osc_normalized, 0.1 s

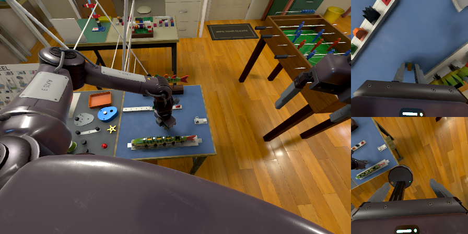R 387 -219 1229, 0 0 -100, 0 -100 0, 110. L 430 174 824, -1 0 -100, -47 -88 0, 25. Base. Head 18 59. Camera 120 20 1498, 49 16 -86, 30 -95 0

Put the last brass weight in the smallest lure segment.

[0.000, 0.000, 0.000, 0.000, 0.000, 0.000, -1.00, 0.000, 0.000, 0.000, -0.004, -0.007, 0.000, 0.55, 0.000, 0.000, 0.000, 0.000, 0.000]
